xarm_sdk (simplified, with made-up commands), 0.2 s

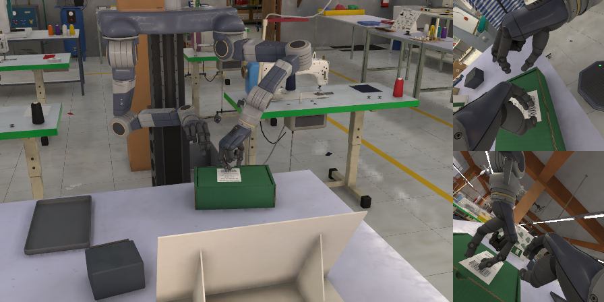R 454 -21 153, 76 -10 -64, 64 -8 77, 26, tips 15 26 125, 24 67 125, 6 67 125, -10 41 66, -21 39 60. L 489 69 100, 0 14 -99, -2 99 14, 20, tips 15 -29 124, 24 -64 126, 6 -65 125, -10 -40 66, -21 -39 60. Base. Camera 1884 -483 732, -87 33 -36, 35 94 0
right.set_servo_cartesian([453.6, -21.2, 152.6, 130.0, -0.1, 82.7])
right.set_gripper_position(228)
right.move_thumb(15.0, 26.4, 124.5)
right.move_index(24.2, 67.5, 125.1)
right.move_middle(6.4, 66.9, 124.8)
right.move_ring(-9.7, 40.7, 65.7)
right.move_little(-20.9, 39.1, 59.8)
left.set_servo_cartesian([488.6, 69.2, 99.8, 172.0, 0.4, -179.0])
left.set_gripper_position(180)
left.move_thumb(15.1, -29.2, 124.3)
left.move_index(23.5, -64.4, 125.8)
left.move_middle(6.1, -64.6, 124.9)
left.move_ring(-9.7, -40.0, 66.0)
left.move_little(-21.5, -39.0, 59.8)
base.move(0.0, 0.0, 0.0)

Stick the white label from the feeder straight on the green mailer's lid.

right.set_servo_cartesian([452.5, -20.8, 152.9, 130.0, -0.1, 82.7])
right.move_thumb(14.8, 26.3, 124.5)
right.move_ring(-9.8, 40.7, 65.4)
right.move_little(-21.0, 39.1, 59.4)
left.set_servo_cartesian([484.6, 70.5, 90.3, 172.0, 0.2, -179.0])
left.set_gripper_position(179)
left.move_thumb(15.1, -29.1, 123.9)
left.move_index(23.2, -63.8, 125.3)
left.move_middle(6.1, -64.8, 125.5)
left.move_ring(-10.5, -40.1, 65.6)
left.move_little(-20.5, -39.0, 59.3)
base.move(-0.1, 0.0, 0.0)
